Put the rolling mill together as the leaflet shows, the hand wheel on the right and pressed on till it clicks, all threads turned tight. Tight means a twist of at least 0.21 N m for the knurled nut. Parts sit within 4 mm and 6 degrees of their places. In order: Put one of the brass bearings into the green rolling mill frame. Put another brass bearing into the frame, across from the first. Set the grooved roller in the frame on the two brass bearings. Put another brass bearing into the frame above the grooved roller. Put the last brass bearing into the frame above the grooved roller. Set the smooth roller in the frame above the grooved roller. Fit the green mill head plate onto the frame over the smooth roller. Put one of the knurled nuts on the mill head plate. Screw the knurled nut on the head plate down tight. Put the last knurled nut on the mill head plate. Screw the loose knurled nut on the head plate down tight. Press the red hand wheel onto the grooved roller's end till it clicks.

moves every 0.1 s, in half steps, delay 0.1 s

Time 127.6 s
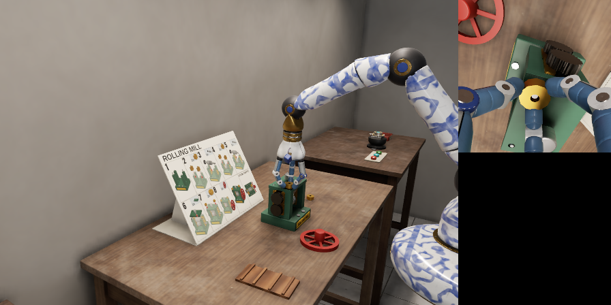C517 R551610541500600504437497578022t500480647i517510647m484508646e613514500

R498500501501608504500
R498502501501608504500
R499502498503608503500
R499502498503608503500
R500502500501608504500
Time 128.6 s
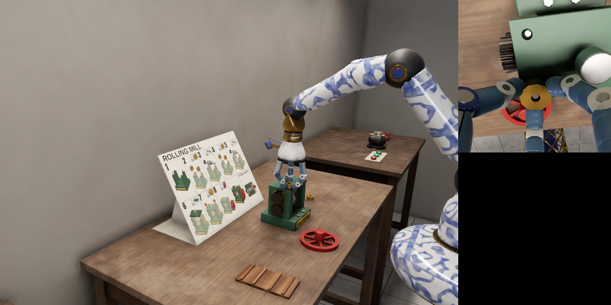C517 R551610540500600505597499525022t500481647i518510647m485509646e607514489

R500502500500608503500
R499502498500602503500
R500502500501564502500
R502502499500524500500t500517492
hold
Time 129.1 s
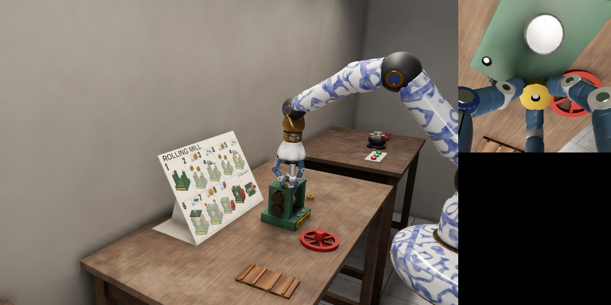C517 R551610540500600505586503449022t500481647i518510647m485509646e604516484

hold
R502500499t500513494i483489491m515493492
R502496499502496499500t500505499i494496498m505497498
R502492499502482499500t500499500i501500500m499500500
R502488499500462497500t500499500i501501500m499501500
R503484500499430496500t500499499i501501499m499502499
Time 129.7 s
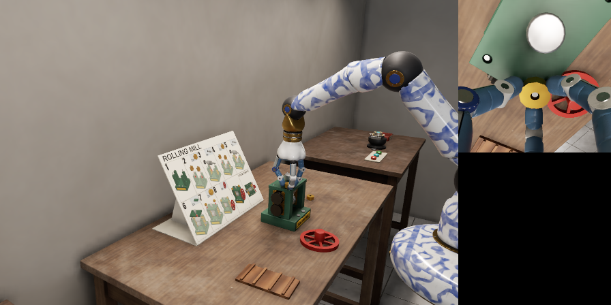C517 R551609540500600505590502456025t500478648i519511648m483509646e604516484

R501482502499400496500t500499499i502501499m499502499
R501488502499386496500t500497499i503501499m498502499
R501496502499384496500i502501500m497502501
R500498503499384496500t500498500m497501501
R500498503499384496500
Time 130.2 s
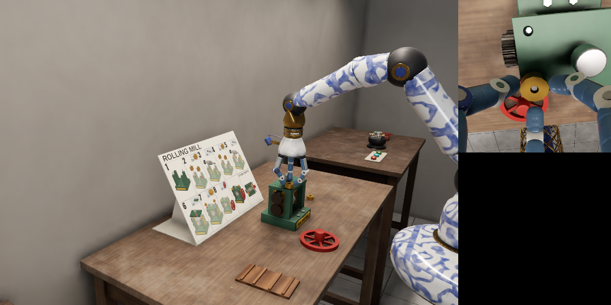C517 R551607540500600505588497547032t500475646i522512647m481511646e608513488

R500498503499384496500m498501500
R500500503498384494500
R498500501499384493500m499501500
R498500501501384494500
R498498501499384496500
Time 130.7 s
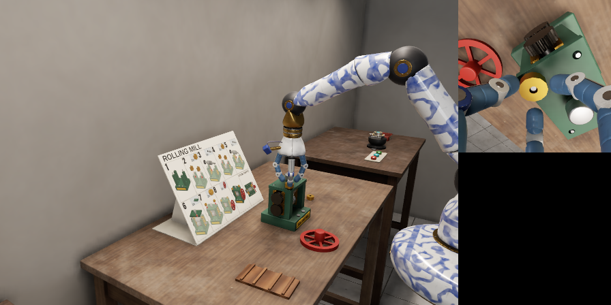C517 R551607541501600506501494600034t500475647i522512647m479512646e611513494

R498500501499384496500
R497504500498384494500
R499508498498384494500
R499514498499384496500
R500516500499392496500
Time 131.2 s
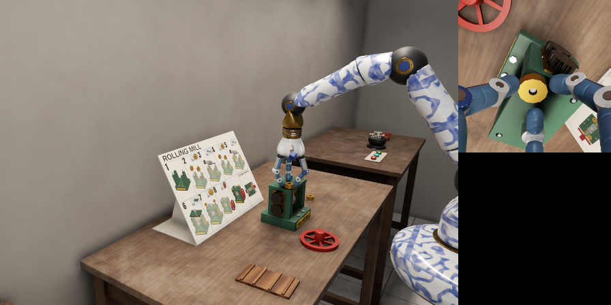C517 R550608541500600505412498548034t500475647i522512647m479512646e614513500

R500510500500432497500
R498504501500474500500
hold
hold
R500500500500504500500t500503500i497499500m501499501
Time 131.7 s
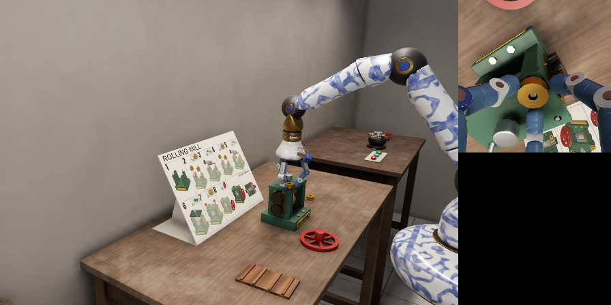C517 R550610541500600505400499509034t500475647i522512647m479512646e615514503

Rt500505500i495498500m503498501
R499500498500506500500t500505500i495497500m504498500
R499500498500506500500t500499500i495497500m505497500
R500500500500506500500t500499500i499499500m505497500
R500500500500510500500m505497500
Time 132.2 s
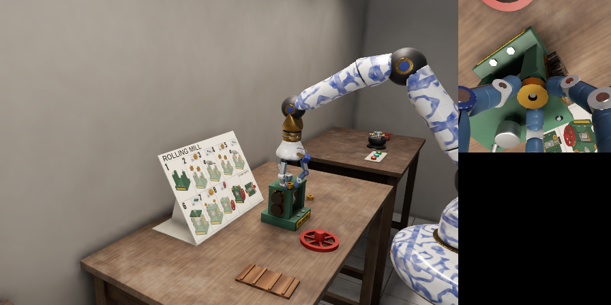C517 R550610541500600505401499513026t500476647i517510647m483510647e615514502

R501500502501538502500t500503499i497498499m502499499
R501500502500570503500t500510496i487493494m510494494
R503500500500584503500t500516493i480489489m516489489
R503500500501586504500t500520491i476487485m522485485
R502500499501586504500t500521490i475485483m523484483
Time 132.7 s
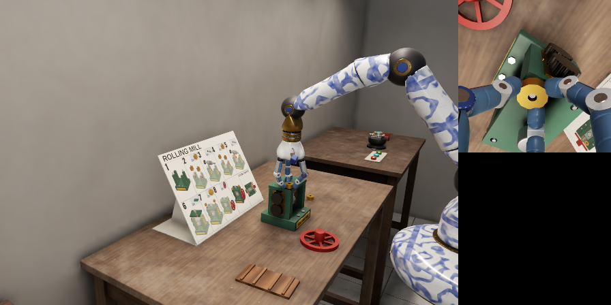C517 R550610541501600505420497560022t500478646i515509647m486510646e614514500

R502498499501584504500i474485482m524483482
R502498499500566503500
R502498499500548503500m523482483
R502498499501538502500
R502498499501536502500
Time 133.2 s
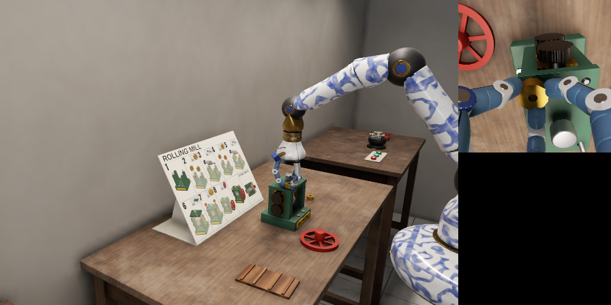C517 R551610541500600505469496595021t500479646i515509646m486510646e612514497

R500498497501536502500
R500498497501536502500
R500498497500536503500
R500498497500536503500
R500498497501536502500m521480483
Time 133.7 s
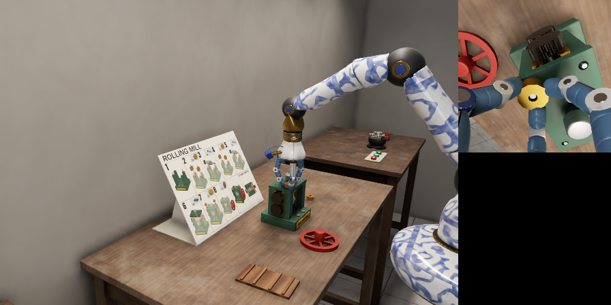C517 R551610541500600505502495600021t500479646i516509646m487511646e611514495

R500498497501538502500
R500498497501538502500
R500498497501536502500e499498498
R497500497501528502500i471487482m519478484
R497500497498518501500
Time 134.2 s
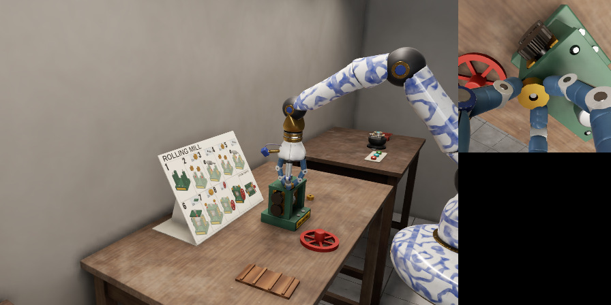C517 R551610541501600505534495594022t500479646i517507647m489512646e610514494

R497498497500514500500t500521489i470489481m517477484
R497498497500512500500
R497498497501512502500m516475484
R499498498501514502500
R500500500500498500500
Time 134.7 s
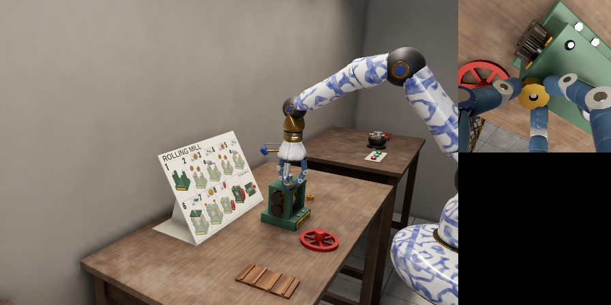C517 R551610541500600505544495589022t500479646i517508647m489512646e610513493

Ri469490481m516474484
hold
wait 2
R499494498t500514494i479492489m513483490
R500486500500500500500t500503499i495498498m503496498
R503464503500498500500t500499500i501500500m499500500
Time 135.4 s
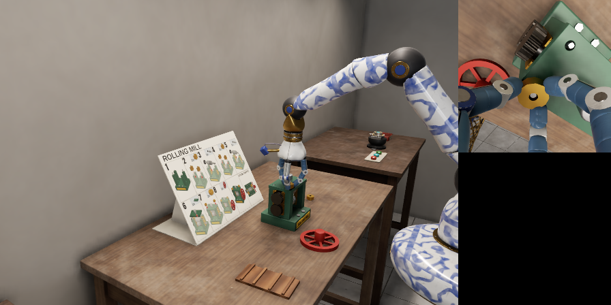C517 R551610541501600505542495591022t500479646i517508647m488512646e610513493

R507442515500492500500t500499500i501501500m499500500
R524442545499478498500t500498499i502501500m498502500
R538460575497460497500t500492500i508505500m490504501
R549486592497448497500t500494501i507505500m490503501
R552512595499442498500t500497501m491502501
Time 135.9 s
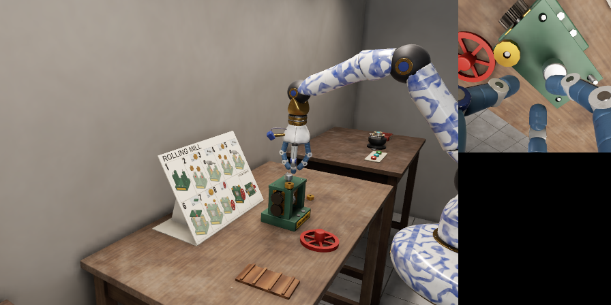C517 R557598552501600504521496598031t500473646i521510647m483513646e614512497

R550532596497436500500
R548542593497432500500m497500500
R547550588499432498500i500501500
R545554587500432500500
R544558585498432501500
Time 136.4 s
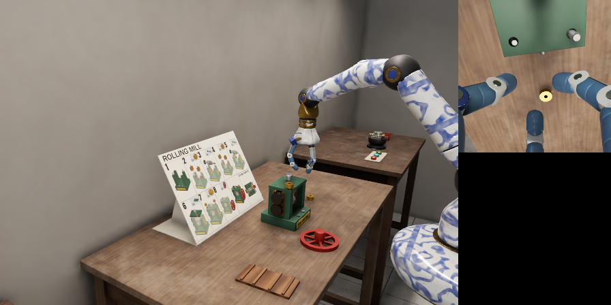C517 R570609577501600502462499593040t500472647i525514647m476514647e617519513

R544562583498436501500
R542568577500442500500
R537572570500450500500
R526568551500464500500
R517558530501478502500
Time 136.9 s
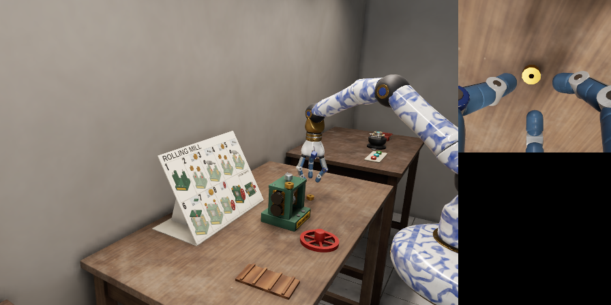C517 R581626597501600499421501561040t500472647i524514647m476514647e620533531

R506532511
hold
R500500500
hold
hold
hold
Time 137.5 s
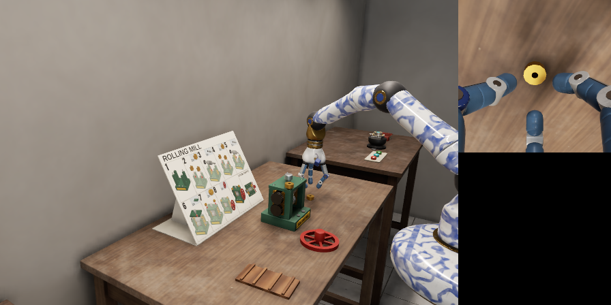C517 R583632600500600500417500556040t500472647i524514647m476514647e621538535

R500498500
hold
R500498500
R500498500
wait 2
R498520501500498500500
R498540504
R497550505
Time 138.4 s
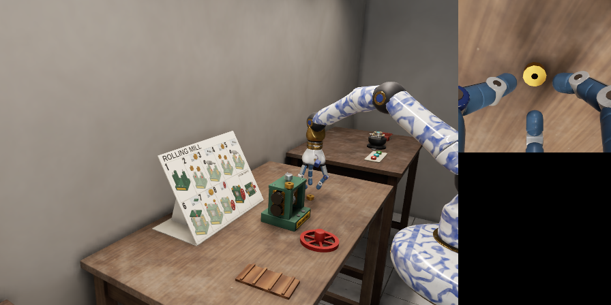C517 R582635600500600500416500555040t500472647i524514647m476514647e621539536

R500550503
R500540500
R500528500
R500516500
hold
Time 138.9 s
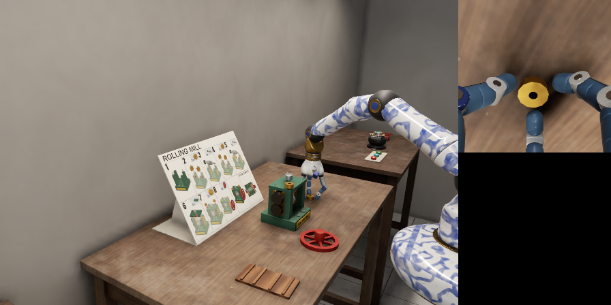C517 R582645600500600500416500555040t500472647i524514647m476514647e619545538

hold
hold
R500502500t500506500i495497500m505497500
hold
R500502500t500506500i495497500
Rt500506500i495497500m505497500
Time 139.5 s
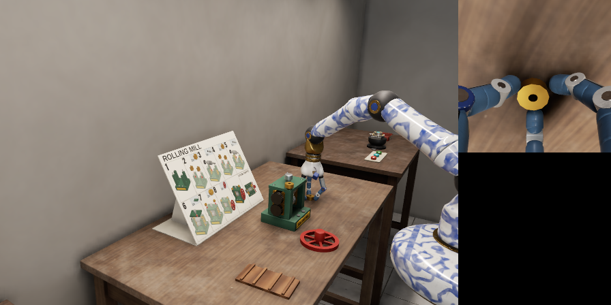C517 R582646601500600500416500555031t500477647i521512647m479512647e619546539

Rt500506500i495497500m505497500
Rt500501500i499499500m505497500
Rt500503499i497498499m502499499
Rt500508496i491495495m507496496
Rt500512494i486492492m512493493
Rt500511495i487492493m511493494
R500496500500498500500t500510496
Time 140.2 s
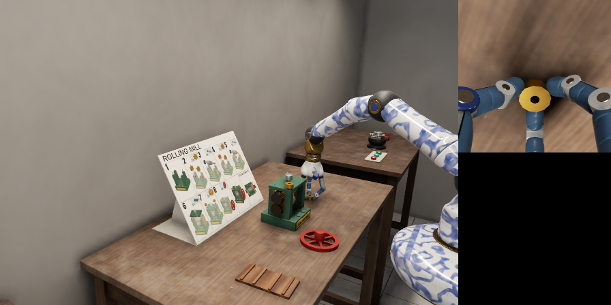C517 R582646601500600500416500555024t500481647i517511647m483510647e619546539

R496478495500492500500i489492495
R491456489500480500500
R478440477500448500500
R468434467500416500500i488491494
R464434462500400500500t500512495i487490493m513492494
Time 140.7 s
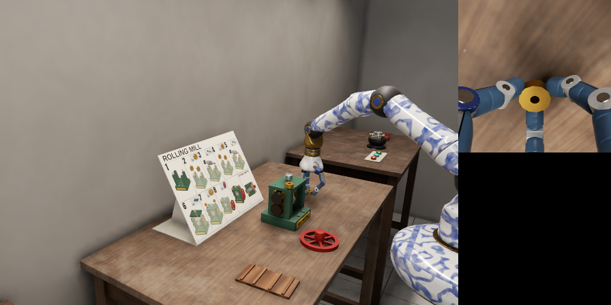C517 R580638598500600500407500538023t500481647i517511647m483510646e620541536

R468438464499396498500t500513494i485490492m514491492
R470442470500396500500t500514494i484490492m515491492
R472444472500396500500m514491492
R473446470500396500500
R472448472498396501500
